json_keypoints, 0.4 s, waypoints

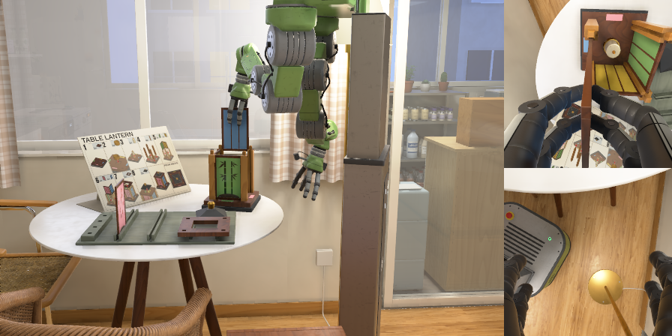R 158 -364 767, 30 18 -94, 52 -86 0, 126, tips 18 -74 147, 18 74 147, -18 74 147, -18 -74 147. L 412 -283 1045, 21 0 -98, -12 99 -3, 0, tips 19 7 146, 18 -7 146, -18 -7 146, -18 7 146. Base. Camera -265 1619 1295, 30 -93 -21, -95 -30 0
{"right": {"points": [122.1, -385.1, 879.6, 120.0, -301.3, 766.8, 195.6, -426.3, 767.1], "thumb": [18.4, -73.9, 146.7], "index": [18.4, 73.7, 146.7], "middle": [-18.4, 73.7, 146.7], "ring": [-18.4, -73.7, 146.7]}, "left": {"points": [385.9, -282.1, 1162.3, 410.5, -272.6, 1044.8, 412.8, -292.5, 1045.4], "thumb": [18.6, 7.0, 145.7], "index": [18.4, -6.9, 146.2], "middle": [-18.4, -7.0, 145.9], "ring": [-18.4, 7.0, 145.8]}, "base": [0.0, 0.0, 0.000]}

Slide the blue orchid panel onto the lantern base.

{"right": {"points": [122.2, -385.0, 879.6, 120.1, -301.2, 766.9, 195.6, -426.2, 767.1], "middle": [-18.4, 73.6, 146.7], "ring": [-18.4, -73.6, 146.7]}, "left": {"points": [385.1, -282.0, 1054.3, 410.4, -272.1, 937.0, 412.6, -292.0, 937.5], "thumb": [18.6, -21.6, 126.7], "index": [18.4, 34.0, 113.3], "middle": [-18.4, 33.2, 114.8], "ring": [-18.4, -32.0, 115.8]}, "base": [-0.1, 0.0, 0.000]}
